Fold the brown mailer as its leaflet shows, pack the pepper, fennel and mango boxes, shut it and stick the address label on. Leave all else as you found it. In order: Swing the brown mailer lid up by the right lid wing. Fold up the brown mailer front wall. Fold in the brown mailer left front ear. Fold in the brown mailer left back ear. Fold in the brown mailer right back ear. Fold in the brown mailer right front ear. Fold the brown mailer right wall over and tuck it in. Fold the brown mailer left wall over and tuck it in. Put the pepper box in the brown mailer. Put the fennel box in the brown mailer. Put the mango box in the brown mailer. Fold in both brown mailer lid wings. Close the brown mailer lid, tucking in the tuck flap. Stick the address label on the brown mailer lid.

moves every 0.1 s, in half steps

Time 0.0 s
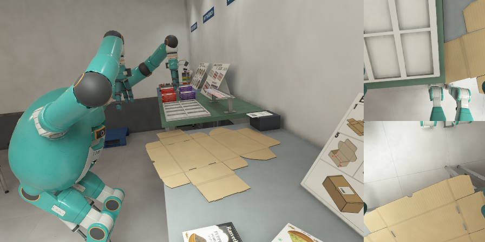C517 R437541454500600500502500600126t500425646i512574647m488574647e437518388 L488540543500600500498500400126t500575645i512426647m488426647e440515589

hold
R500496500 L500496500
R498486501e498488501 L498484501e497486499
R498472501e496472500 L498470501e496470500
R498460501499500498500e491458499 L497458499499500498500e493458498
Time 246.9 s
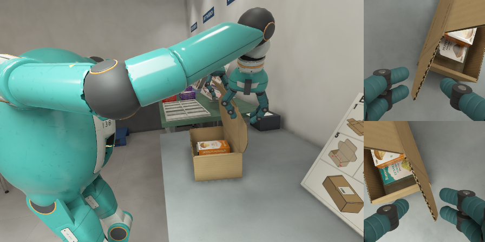C517 R536546389502590544595512472034t500474645i512525647m488525647e469513334 L537546481502590456405488472034t500526645i512475647m488475647e470517531

R502544499 L502540499e496528500
R500536500 L500534500
R500524500 L500524500
R501512502 L500512500
hold
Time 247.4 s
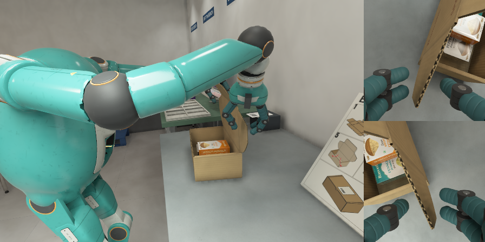C517 R537553389503590544595511471034t500474645i512525647m488525647e469517333 L537553481502590456405488472034t500526645i512475647m488475647e469522531

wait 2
Rt500505500i500495500m500495500 Lt500496500i500505500m500505500
hold
Rt500505500i500495500m500495500 L500500500t500496500i500505500m500505500
Rt500505500i500495500m500495500 Lt500496500i500505500m500505500
Rt500505500i500495500m500495500 Lt500496500i500505500m500505500
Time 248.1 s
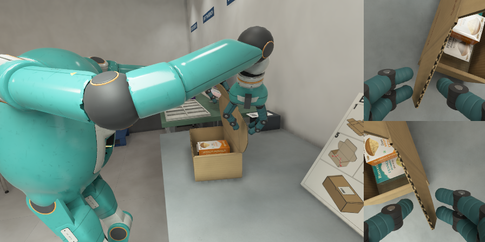C517 R537553389503590544595511471024t500479645i512520647m488520647e469517333 L537553481502590456405488472025t500522645i512480647m488480647e469522531

Rt500505500i500495500m500495500 Lt500496500i500505500m500505500
Rt500505500i500495500m500495500 Lt500496500i500505500m500505500
Rt500505500i500495500m500495500 Lt500496500i500505500m500505500
Rt500505500i500495500m500494500 Lt500496500i500505500m500505500
Rt500505500i500495500m500494500 Lt500496500i500505500m500506500
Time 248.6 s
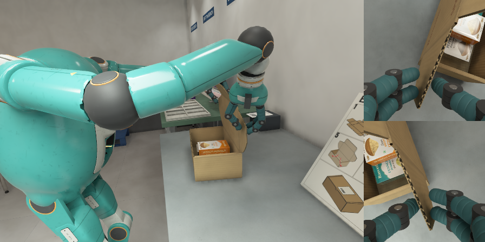C517 R537553389503590544595511471009t500487645i512513647m488513647e469517333 L537553481502590456405488472012t500516645i512487647m488487647e469522531

Rt500505500i500495500m500494500 Lt500496500i500505500m500506500
Rt500505500i500495500m500499499 Lt500496500i500505500m500506500
Rt500499500i500495500 Lt500496500i500505500m500501499
Rt500505498i500497499m500494498 Lt500499500i500501500m500502499
Rt500513493i500491495m500485494 Lt500492496i500506497m500509496
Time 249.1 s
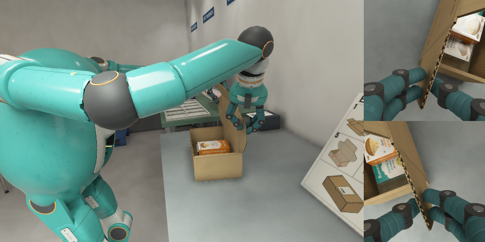C517 R537553389503590544595511471003t500489646i512506647m488512647e469517333 L537553481502590456405488472003t500512646i512493647m488490647e469522531

Rt500522488i500486492m500479491 Lt500484492i500512494m500517493
Rt500523487i500485492m500479490 Lt500478488i500516491m500521490
Ri500487493 Li500513493
R499498498 Lt500479488i500513493m500520490
hold
Ri500486493
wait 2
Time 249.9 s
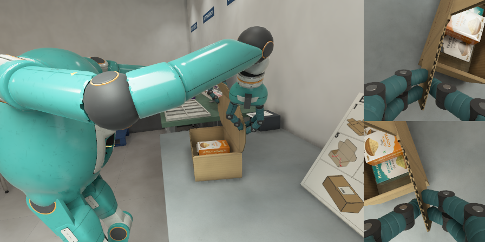C517 R537553389503590544595511472000t500492645i512504645m488509647e469517333 L537553481502590456405489472000t500509644i512497645m488493647e469522531

R496502500501502502500 L496502501501494502500
R491504499501506502500 L492504501501488504500
R487504499499514503500 L485506500501484504500
R483506500498522505500 L482508498500478506500
R478508504499528509500 L480508497501474508500
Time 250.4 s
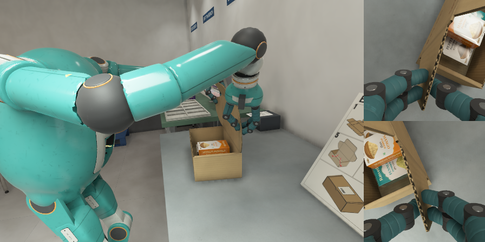C517 R534553389505590543592512462000t500492645i512504645m488509647e467518330 L535553481505590457409487461000t500509644i512497644m488492647e467524534

R476508505499532509500 L476508494501470508500
R476506510499534509500 L475508491499466509500
R475506512502534510500 L476508488500466511500
R479506513501530508500 L482506488499472509500
R485504512500524506500 L487506488498478507500
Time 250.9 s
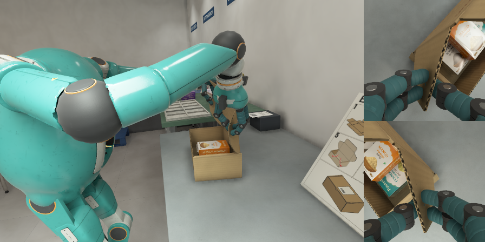C517 R528554391512591540576518437000t500492645i512504645m488509647e463519325 L529554479511591460425481437000t500510644i512497644m488492647e463526539

R488504513502520506500 L489506487498480507500
R488504513502520506500 L489506487500480506500
R489504515502520506500 L490506485500480504500
R490504517502518506500 L490506485498482505500
R490504517502518506500 L490506485498482505500
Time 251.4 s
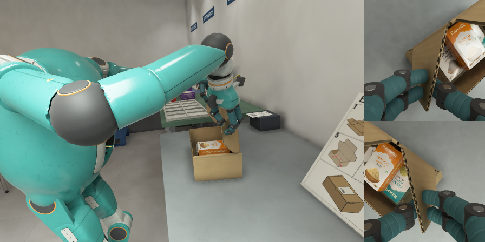C517 R525554393516591539562522424000t500492645i512505645m488508646e461519323 L526554476516591461439478424000t500510644i512497644m488493646e462528541

R491504516502520506500 L492506484498482507500
R492504518502520506500 L492506484498482507500
R492506518502518506500 L491506482498482505500e502514493
R493506520502518506500 L493506481498482505500
R493506520502518506500 L493506481498482505500
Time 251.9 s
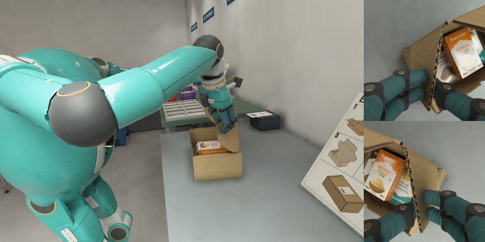C517 R523554397520591537545525414000t500492645i512505644m488508646e461519323 L524554473520591463454475415000t500510644i512496644m488494646e462530540

R494506522504518505500 L495506483498482505500
R495506521504518505500 L495506481496482506500
R495506521502518506500m500484492 L495508481496482506500
R495506521502518506500 L496508480498484505500
R496506523505518507500 L496508480497484508500
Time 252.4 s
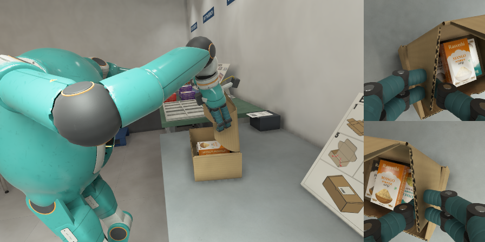C517 R522554400524591534527528408000t500491645i512506644m488507646e462520324 L523554470524590465472472408000t500510644i512495644m488495646e462531539

R498506522507518506500 L498508477496484506500
R500508522504516505500 L498508477496484506500i500515495m500517491
R498508522504514505500 L498508479496484506500
R494510517504508500500 L493512483496492501500
R488514513503500497500 L487514490499500496500
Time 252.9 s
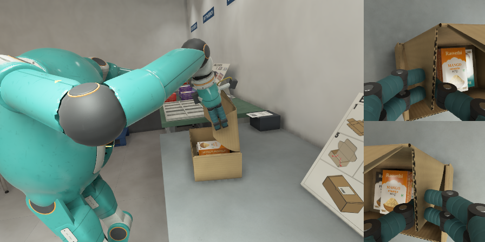C517 R521554403528590533512531406000t500491645i512507645m488506646e463521325 L523554467528590467487469406000t500510644i512493645m488495646e463532538

R489512511501498497500t500523486m500486493 L491514493i500518493m500515492
L495510493498504501500
hold
hold
R495512509501494497500 L494512491497502499500
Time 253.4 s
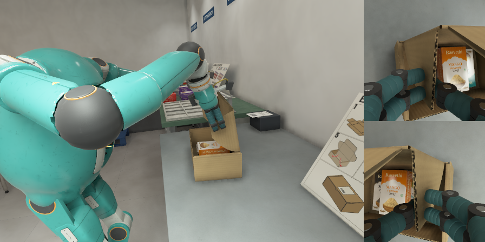C517 R520555404531589532511530405000t500491645i512508645m488506646e462521324 L521555466530589467486470406000t500510644i512493645m488495646e461533539

R490516506502494493500 L488516492498502494500
R483522507502496493500i500484493 L481522495499504492500
R480526508503496490500i500482492 L478526494498504490500
R480528508502496488500 L478528494498504490500
R480528508500496489500 L478530494498504490500
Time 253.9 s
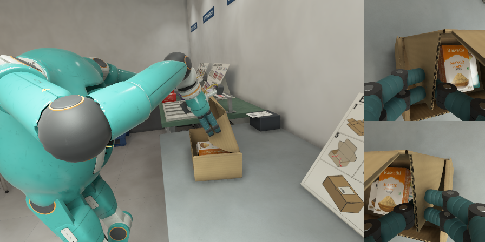C517 R516559403540585533515529406000t500491645i512508644m488506646e457524320 L517559466540586467484471406000t500510645i512493645m488495646e456537543

R481530507500496489500 L480530493498504490500
R482532509502496488500 L483532494498504490500
R483532507500494489500i500483494m500487494 L483532496500506489500
R484532504498492490500 L484532498502508488500
R486534503497492488500i500482493 L486534497499508487500
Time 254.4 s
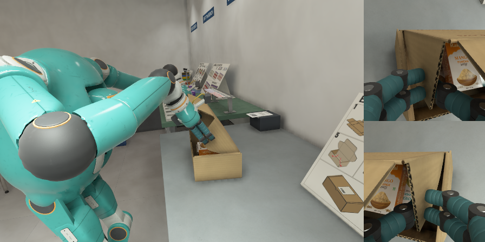C517 R511565403550580533521526406000t500491645i512508645m488506646e452529316 L512565467550580467478475406000t500510645i512493645m488495646e449542548

R486534503499492487500 L488534496499506487500
R489534504500492489500 L488534498500506489500
R491534504498494490500 L490532497500506489500
R493528505500496494500 L494526496502504493500
R496520506501496497500 L496520495500504496500
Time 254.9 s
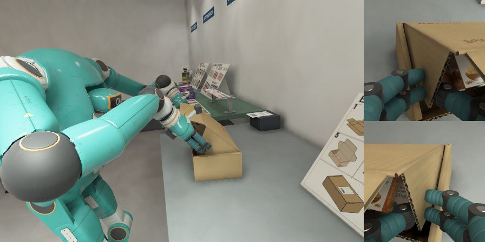C517 R509571403559573533526521406000t500491645i512508645m488506646e447534314 L510572467559574467473479406000t500510645i512494645m488496646e442547550

R498514505 Lt500478487i500518492m500514493
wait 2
Rt500518490i500486495m500490495
Rt500506497i500495498m500497498
Rt500499500i500501500m500501500
Rt500498500i500502500m500502500
Rt500497500i500503501m500503500
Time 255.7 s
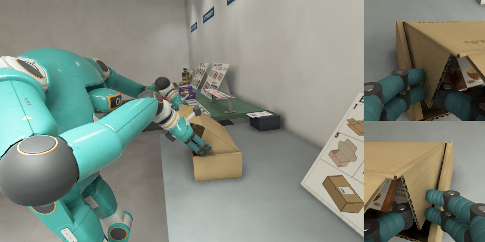C517 R508572403559573534527522406002t500489645i512509645m488507646e446535313 L509573467560573466473479406000t500510645i512494645m488496646e441548551

Rt500496500i500504500m500504500
Rt500488500i500514501m500516500
Rt500480500i500526501m500524500
Rt500475500i500536500m500534499
R501502502t500472500i500532500m500530500
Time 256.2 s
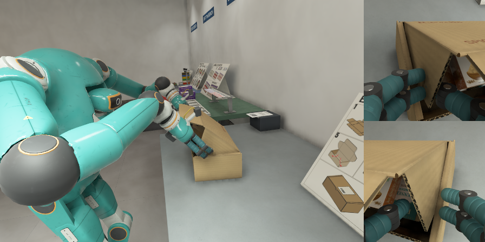C517 R508573403558573535528522407043t500471646i512532646m488529646e446535314 L509572467560573466472479406000t500510645i512494645m488496646e441548551

Rt500474500i500525500m500527500
Ri500511500m500515500 Lm500513494
hold
hold
hold
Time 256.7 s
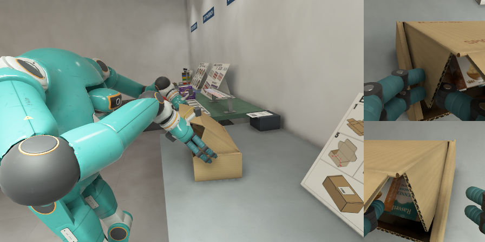C517 R508573404558573535528522407092t500445646i512554646m488554646e446535314 L509572467560573466472479406000t500510645i512494645m488495646e441548551

hold
hold
R499498498503500501500
R497496497508500503500
R493490492516500507500
R487484490523500510500
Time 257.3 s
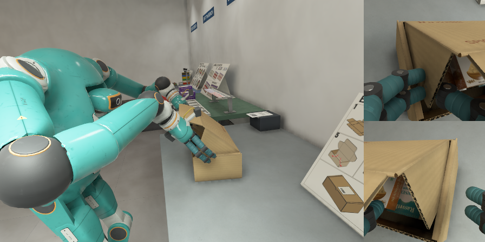C517 R507571403557572540527529408092t500445646i512554646m488554646e444534311 L509573467559573466472479406000t500510645i512494645m488495646e441548551

R484480487529498512500
R483480483530498512500
R485480478527498509500
R488484468520498507500
R492488436516498507500t500499500
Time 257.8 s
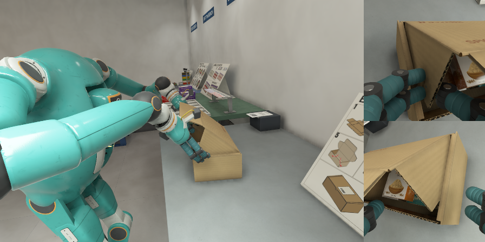C517 R503566398549566557525552418092t500445646i512554646m488554646e432527302 L510572467559573466472479406000t500510645i512494645m488495646e441548551

R496490407514496508500
R501492394511496506500
R512492399506494504500e453456484
R529488431494484507500e496502500
R541486469485474510500e542526514
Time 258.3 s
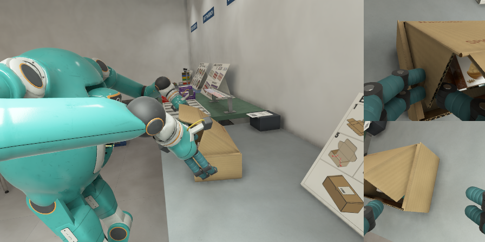C517 R505563374541565564527558423093t500444646i512554646m488554646e420513296 L509572467559573466472479406000t500510645i512494645m488495646e441548550

R549486494481470512500e573530527
R551486504480470510500e585522535
R550486506480470508500 L501504497
R550488506478472511500
R552484505478472511500
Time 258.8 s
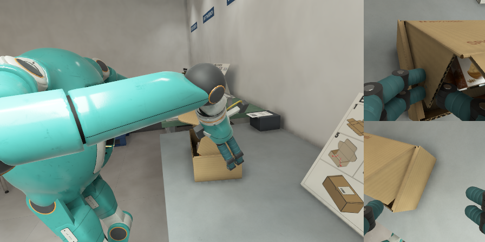C517 R518560374517579559544547424093t500444646i512554646m488554646e441519306 L509573467559573466472479406000t500510645i512494645m488495646e441548551

R551488510480472510500
R551490531488472509500
R549492554497472510500
R542500578512478508500
R533504595524488506500 Lt500477487m500512495
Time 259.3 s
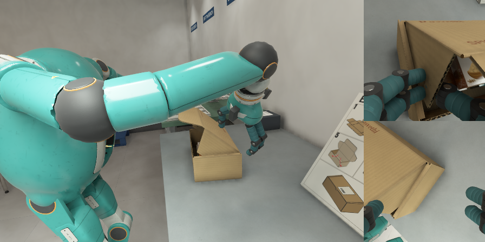C517 R531557385495582557559548435093t500444646i512554646m488554646e464519326 L510573467559573466472479406000t500510645i512494645m488495646e441548551

R528508599531490507500
R528506599533490507500
R525510602530492505500
R522516601523494504500
R514528602516496502500
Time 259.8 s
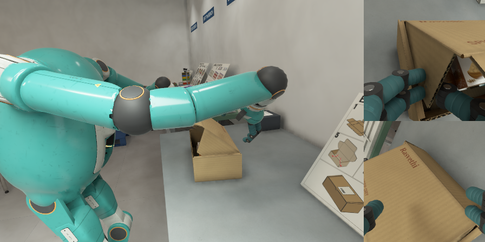C517 R537559413485564576560567456093t500444646i512554646m488554646e474525348 L509573467559573466472479406000t500510645i512494645m488495646e441548551

R504540597
R500544586
R496544577
R490542556500500500500
R486538536
